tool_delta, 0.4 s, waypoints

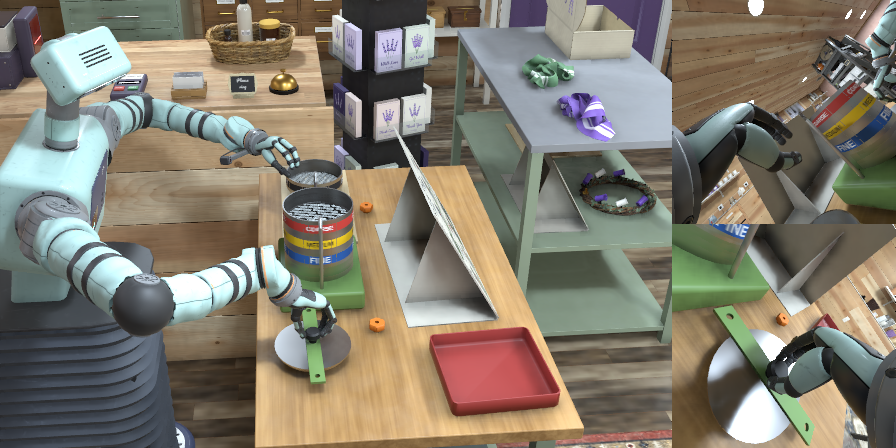R -56 1008 1306, 0 100 0, 94 0 33, 23, tips 12 22 104, 18 58 105, 4 58 105. L -116 883 1756, 59 58 -57, -42 82 39, 22, tips 13 -22 104, 18 -57 105, 3 -56 105. Base. Camera 1847, 0 51 86, 100 1 0

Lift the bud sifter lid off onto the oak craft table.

R500500516500500500485t501514496i499490497m500495498 L500500500500500500500t500500500i500500500m500499500 B500500500
